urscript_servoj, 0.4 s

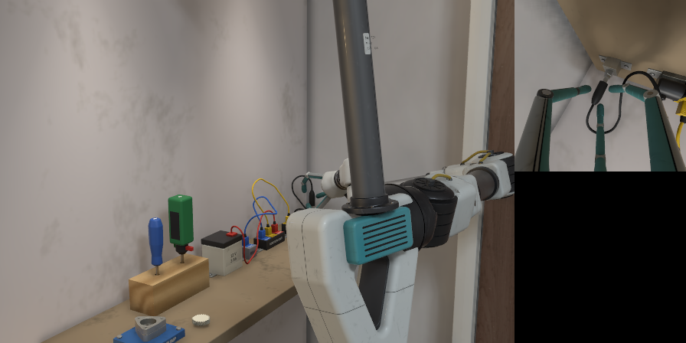R joints 110 83 -117 103 22 -35 -13, 752 -589 81, 86 -24 -45, 26 97 -1, 40, tips 0 -27 199, 23 13 199, -22 13 200. Torso joints 228. Base. Camera -611 755 590, 75 -62 -22, -64 -77 -2
servoj([1.9239, 1.4528, -2.0365, 1.7991, 0.3859, -0.6041, -0.2197])
rq_move(197)
set_thumb([0.000, -0.027, 0.199])
set_index([0.023, 0.013, 0.199])
set_middle([-0.022, 0.013, 0.200])
set_torso([0.228])
set_base([0.000, 0.000, 0.0000])

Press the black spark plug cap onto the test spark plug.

servoj([2.1117, 1.2973, -1.9965, 1.6594, 1.1570, -0.9259, -0.7921])
rq_move(211)
set_thumb([0.000, -0.025, 0.199])
set_index([0.021, 0.012, 0.199])
set_middle([-0.022, 0.012, 0.199])
set_base([0.000, 0.000, -0.0001])
